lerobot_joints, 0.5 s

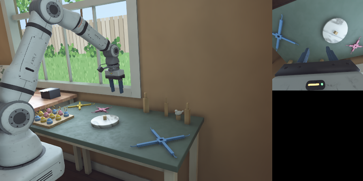R joints 8 22 101 0 51 4, 597 -72 230, 10 -2 -99, 19 98 0, 58. Torso joints 415. Camera -278 -691 487, 84 48 -24, 48 -88 -5
{"j1.pos": 7.6, "j2.pos": 22.3, "j3.pos": 100.5, "j4.pos": -0.3, "j5.pos": 51.1, "j6.pos": 3.8, "grip.pos": 53, "t1.pos": 415.2}

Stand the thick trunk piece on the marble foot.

{"j1.pos": 4.1, "j2.pos": 38.4, "j3.pos": 80.8, "j4.pos": -8.8, "j5.pos": 45.7, "j6.pos": 26.9, "grip.pos": 53, "t1.pos": 415.1}
